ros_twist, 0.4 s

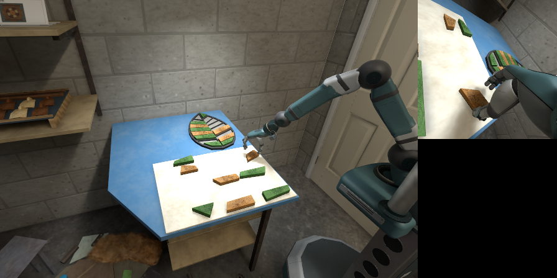R 491 392 63, -2 3 -100, 79 62 0, 61, tips 15 9 125, 21 85 126, 4 85 126. Base. Camera -289 915 711, 79 -28 -54, -32 -95 2

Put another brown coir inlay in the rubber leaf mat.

twist: {linear: {x: -0.004, y: 0.000, z: -0.029}, angular: {x: 0.00, y: 0.00, z: 0.00}}
gripper: {position: 0.061}
thumb: {thumb_x: 0.000, thumb_y: 0.000, thumb_z: 0.000}
index: {index_x: 0.000, index_y: 0.000, index_z: 0.000}
middle: {middle_x: 0.000, middle_y: 0.000, middle_z: 0.000}
cmd_vel: {linear: {x: 0.000, y: 0.000}, angular: {z: 0.000}}
